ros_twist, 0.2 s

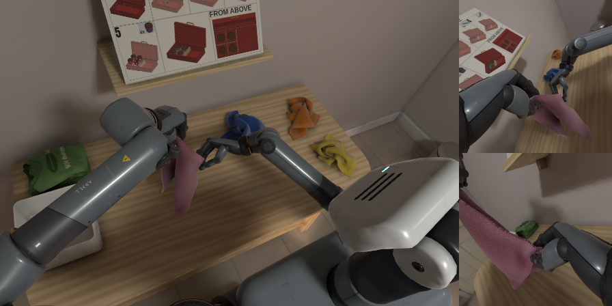R 526 -3 962, -28 83 -49, 95 31 -1, 0, tips 16 44 121, 24 56 124, 6 56 124, -13 52 121. L 507 82 1152, 6 -7 -100, -62 78 -9, 0, tips 17 -44 121, 24 -58 124, 6 -56 124, -13 -52 121. Base. Camera 66 227 1757, 48 -34 -81, -46 -88 10

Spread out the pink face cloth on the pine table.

right_twist: {linear: {x: -0.027, y: -0.044, z: 0.052}, angular: {x: -0.38, y: -0.12, z: -0.12}}
right_gripper: {position: 0.000}
right_thumb: {thumb_x: 0.000, thumb_y: 0.000, thumb_z: 0.000}
right_index: {index_x: 0.000, index_y: 0.000, index_z: 0.000}
right_middle: {middle_x: 0.000, middle_y: 0.000, middle_z: 0.000}
right_ring: {ring_x: 0.000, ring_y: 0.000, ring_z: 0.000}
left_twist: {linear: {x: -0.013, y: 0.036, z: -0.024}, angular: {x: 0.03, y: 0.02, z: 0.34}}
left_gripper: {position: 0.000}
left_thumb: {thumb_x: 0.000, thumb_y: 0.000, thumb_z: 0.000}
left_index: {index_x: 0.000, index_y: 0.000, index_z: 0.000}
left_middle: {middle_x: 0.000, middle_y: 0.000, middle_z: 0.000}
left_ring: {ring_x: 0.000, ring_y: 0.000, ring_z: 0.000}
cmd_vel: {linear: {x: 0.000, y: 0.000}, angular: {z: 0.00}}
